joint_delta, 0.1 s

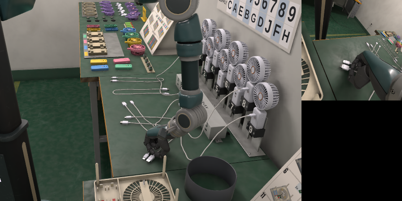R joints -3 81 -97 72 32 50 1, 28 -468 801, -6 4 -100, 51 86 0, 0, tips 17 38 106, 19 52 108, 6 43 74, -10 40 66, -21 39 59. Torso joints 878. Base. Camera -738 -602 1470, 85 17 -51, 22 -97 4

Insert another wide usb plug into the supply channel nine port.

R499521502525499496497500t501504498i501496498m500500498r500500498l500500498 B500500500
